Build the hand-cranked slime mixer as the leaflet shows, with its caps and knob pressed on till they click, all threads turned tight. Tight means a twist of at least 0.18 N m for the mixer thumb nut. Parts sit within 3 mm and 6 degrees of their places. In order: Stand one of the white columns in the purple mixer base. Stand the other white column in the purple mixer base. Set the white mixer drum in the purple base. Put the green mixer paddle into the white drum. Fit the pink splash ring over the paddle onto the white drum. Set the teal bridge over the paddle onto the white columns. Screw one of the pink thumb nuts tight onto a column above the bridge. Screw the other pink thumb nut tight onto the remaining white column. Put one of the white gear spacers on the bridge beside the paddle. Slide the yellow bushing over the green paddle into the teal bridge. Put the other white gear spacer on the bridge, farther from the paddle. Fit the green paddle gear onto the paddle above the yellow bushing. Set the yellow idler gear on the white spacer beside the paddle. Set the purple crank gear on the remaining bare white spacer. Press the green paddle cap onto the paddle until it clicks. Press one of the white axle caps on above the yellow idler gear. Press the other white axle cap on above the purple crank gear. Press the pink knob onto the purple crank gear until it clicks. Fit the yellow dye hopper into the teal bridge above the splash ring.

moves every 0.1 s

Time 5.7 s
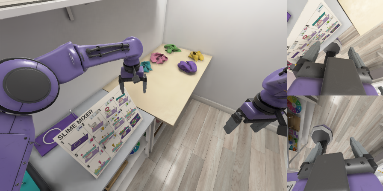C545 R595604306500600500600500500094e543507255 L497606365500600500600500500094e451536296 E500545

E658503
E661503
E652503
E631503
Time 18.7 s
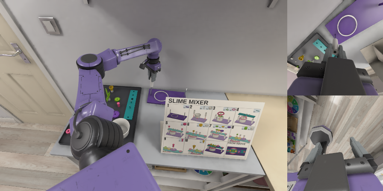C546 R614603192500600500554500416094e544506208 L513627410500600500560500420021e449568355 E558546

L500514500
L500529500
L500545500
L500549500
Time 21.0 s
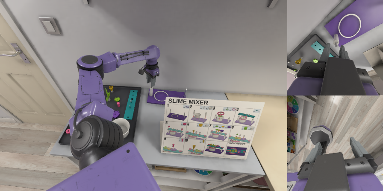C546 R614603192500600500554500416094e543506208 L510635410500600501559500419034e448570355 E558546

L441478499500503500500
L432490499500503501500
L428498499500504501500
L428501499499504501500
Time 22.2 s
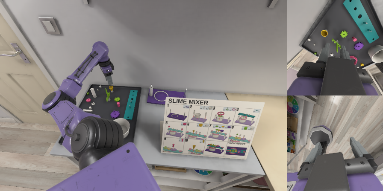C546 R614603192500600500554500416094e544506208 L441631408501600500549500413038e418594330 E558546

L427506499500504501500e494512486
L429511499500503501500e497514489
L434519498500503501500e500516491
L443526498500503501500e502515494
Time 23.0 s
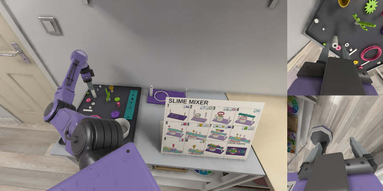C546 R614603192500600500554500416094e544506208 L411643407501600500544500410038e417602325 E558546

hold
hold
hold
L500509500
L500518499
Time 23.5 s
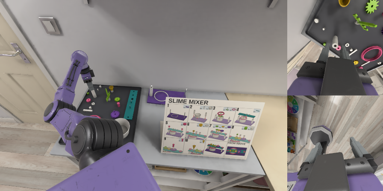C546 R614603192500600500554500416094e544506208 L411643407500600500544500410038e417602324 E558546

L500525499e504510498
L499524499e504510498
L500517500
hold
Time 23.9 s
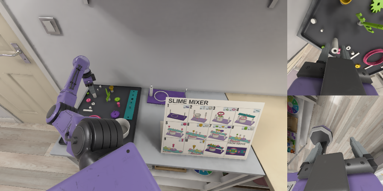C546 R614603192500600500554500416094e544506208 L411651407500600500544500410038e418605324 E558546

hold
L500500500500500500471
hold
hold
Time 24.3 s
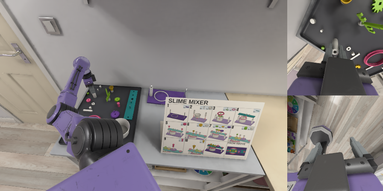C546 R614603192500600500554500416094e544506208 L411652407500600500544500410021e419605324 E558546

hold
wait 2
L500491500
L501480499
L508464499e495489502
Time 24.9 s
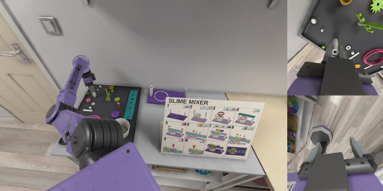C546 R614603192500600500554500416094e544506208 L411649407500600500544500410021e418604324 E558546

L517452499e495485504
L529445499e495481506
L538443499e495476508
L544444498499501500500e496473510
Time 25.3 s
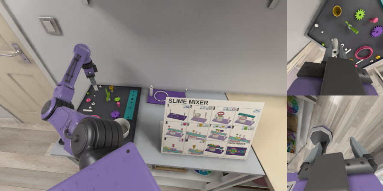C546 R614603192500600500554500416094e544506208 L419634407500600501544501410021e416599325 E558546

L548447498
L555459497
L562472497499501500500
L568485497
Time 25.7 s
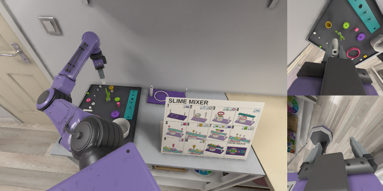C546 R614603192500600500554500416094e544506209 L438618406500600500543501410021e416590329 E558546

L571491497
L573495497500501499500
L573496496
L573496496500502499500
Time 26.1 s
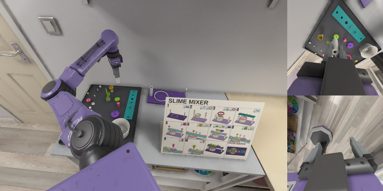C546 R614603192500600500554500416094e544506208 L462616405500600500542500409021e420584335 E558546

L572496496
L572496496
L572497496500501499500
L573497497500501499500
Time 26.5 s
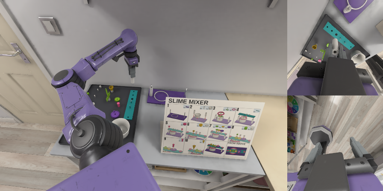C546 R614603192500600500554500416094e544506208 L485615404500600500541500409021e428578343 E558546

L573496497
L572496497500501499500
L572496496
L572496496
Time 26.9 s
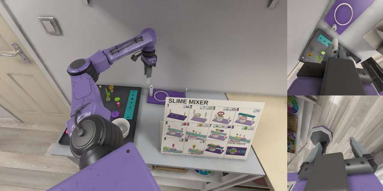C546 R614603192500600500554500416094e544506208 L509614403500600499540499408021e441572352 E558546

L572496497501501499500
L572496497
L572496497501502499500
L572496497
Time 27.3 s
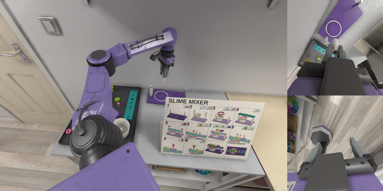C546 R614603192500600500554500416094e544506208 L530613403500600499539499408021e460566357 E558546

L573496497
L573496497500501499500
L572496497
L568500497
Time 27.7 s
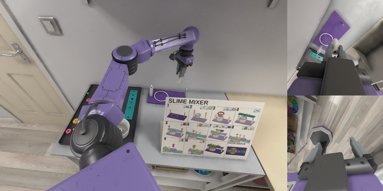C546 R614603192500600500554500416094e543506208 L556612402500600499538499407021e483561357 E558546

L560505497501501500500
L542512498
L523517499
L508514501
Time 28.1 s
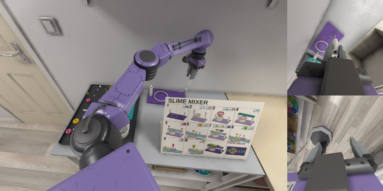C546 R614603192500600500554500416094e543506209 L569615401500600499537499407021e502563352 E558546

hold
hold
L500500500
hold
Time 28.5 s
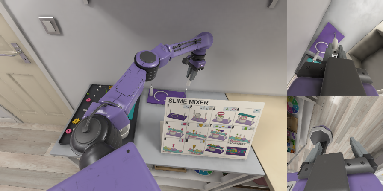C546 R614603192500600500554500416094e544506208 L570617401500600499537499407021e502564351 E558546

hold
L499509500e497507502
L499518500501500500500
L499523500
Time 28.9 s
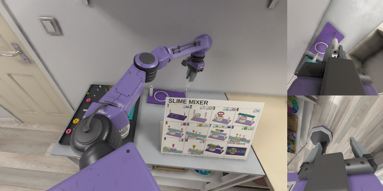C546 R614604192500600500554500416094e544506208 L570621401500600500537500407021e502565352 E558546

L500520500
L500517500
L500516500
L500512500
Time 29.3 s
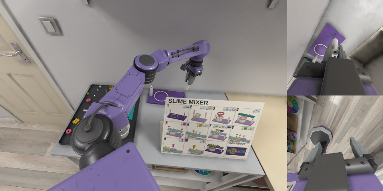C546 R614604192500600500554500416094e544506208 L570627401500600500537500407021e501568352 E558546

hold
hold
hold
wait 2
L499514500
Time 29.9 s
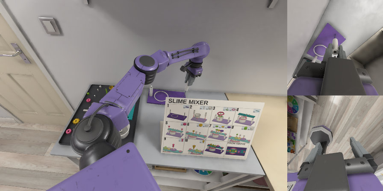C546 R614604192500600500554500416094e544506208 L570628401500600500537500407021e501569352 E558546

L499529500
L499545500
L500549500
L500545500
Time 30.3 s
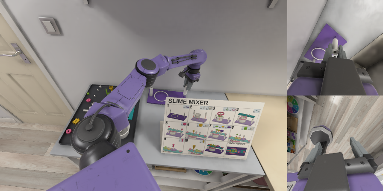C546 R614604192500600500554500416094e544506208 L570640401500600500537500407021e502573352 E558546

L500536500
L500523500
L500513500
L500506500
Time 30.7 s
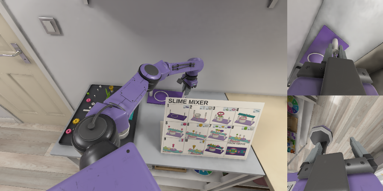C546 R614604192500600500554500416094e544506208 L570649401500600500537500407021e504577351 E558546

hold
hold
L500501500500500500512
hold
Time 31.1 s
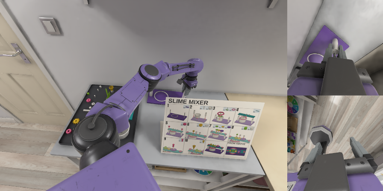C546 R614604192500600500554500416094e544506209 L570650401500600501537500407023e504578351 E558546

hold
hold
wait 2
R500498500 L500498500
R500493500e499494500 L500492500e498496501
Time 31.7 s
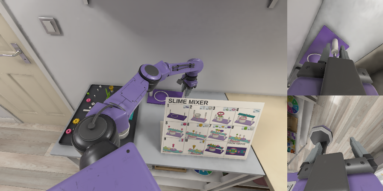C546 R614604192500600500554500416094e544506208 L570650401500600500537500407033e504578351 E558546

R500484500e499485500 L500483500e498487501
R500474500e499477500 L500474500e498478501
R500467500e497472500 L499467499e498471501
R500468500e498472500 L500468499e499470501
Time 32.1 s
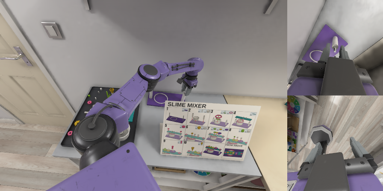C546 R614602192500600500554500416094e543506208 L570649401500600500537500407033e504578352 E558546

R500470500e499472500 L500469500e499471500
R500472500e500472500 L500472500e501472500
R500473500e500472500 L500473500e501473500
R500472499e500472500 L500473499e500472500
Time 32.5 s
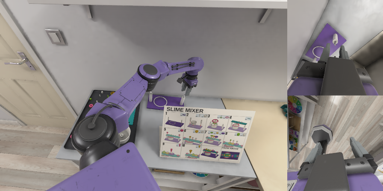C546 R614602192500600500554500416094e543507208 L570648401500600500537500407033e503579352 E558546

R500474499e501472500 L500474499e500473500
R500478499e504473500 L500478500e501475499
R500487500e504480500 L500486500e502483499
Re503490501
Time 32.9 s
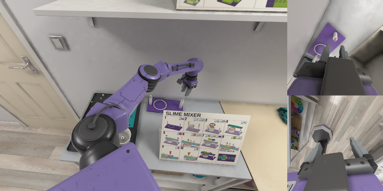C546 R615603192500600500554500416094e544506208 L570649401500600500537500407033e504578352 E558546

hold
hold
hold
hold
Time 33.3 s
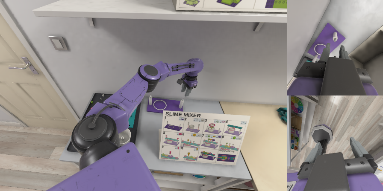C546 R614604192500600500554500416094e544506209 L570650401500600500537500407033e504578351 E558546

hold
L492498498500498500486
L482498496500495501500
L465497493500491501500
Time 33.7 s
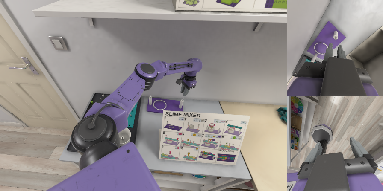C546 R614604192500600500554500416094e543506209 L566649400500600501540501408019e500577353 E558546

L451498488500488502500
L441501483500485502500e433488517
L437506478500483503500e431494511
L436510474500482504500
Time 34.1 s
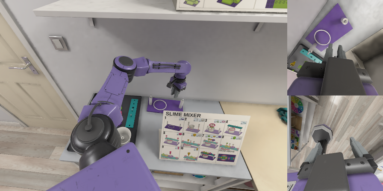C546 R614603192500600500554500416094e544506209 L548650395497600501554503416019e480573358 E558546

L437510472500482504500
L438511469501482504500
L439511467501481504500
L440512463501481504500
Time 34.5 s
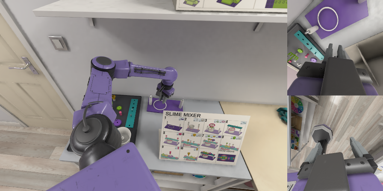C546 R614603192500600500554500416094e544506209 L528654385493600502571506429019e459573357 E558546

L441512461501481504500
L443512458501482503500
L446512457502481503500
L448512455502481503500
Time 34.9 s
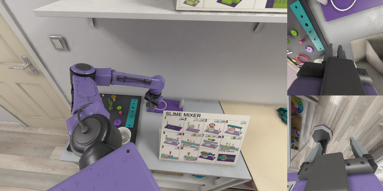C546 R614603192500600500554500416094e544506209 L510658371490599503584510446019e440576351 E558546

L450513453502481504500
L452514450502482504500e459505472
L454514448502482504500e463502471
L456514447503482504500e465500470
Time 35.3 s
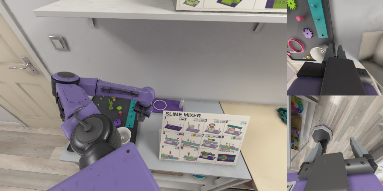C546 R614604192500600500554500416094e544506209 L494662355486599503593514465019e426579341 E558546

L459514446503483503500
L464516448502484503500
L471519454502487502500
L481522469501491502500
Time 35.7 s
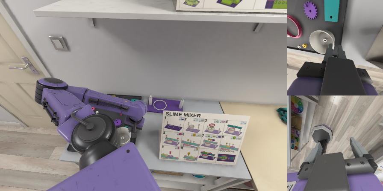C546 R615604192500600500554500416094e544506209 L483668338482598503597518482019e417579333 E558546

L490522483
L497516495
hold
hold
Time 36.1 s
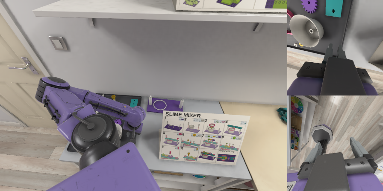C546 R614604192500600500554500416094e544506208 L481673336481598503597519485019e417579333 E558546

hold
hold
L495498502
L488496506
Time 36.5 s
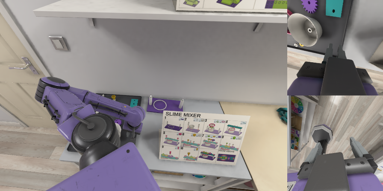C546 R614604192500600500554500416094e544506209 L481673336482598503597519484019e417579333 E558546

L477492510
L468490514
L464492516
L465498516
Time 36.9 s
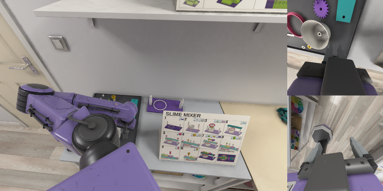C546 R614604192500600500554500416094e544506209 L472670340482598503597518484019e409577322 E558546

L476506511
L487511507
L496510502
hold
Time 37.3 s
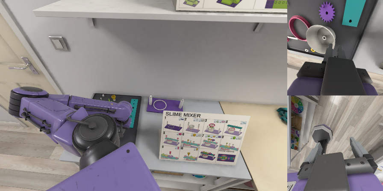C546 R614604192500600500554500416094e544506208 L466673343482598503597519484019e407577318 E558546

hold
hold
hold
hold
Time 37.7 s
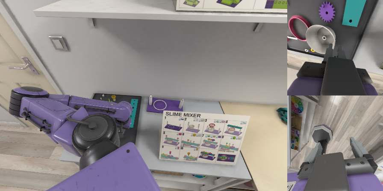C546 R614604192500600500554500416094e544506209 L466673343482598503597519484019e407577318 E558546

L498508501
L495517502500499500500
L493524502
L494524502
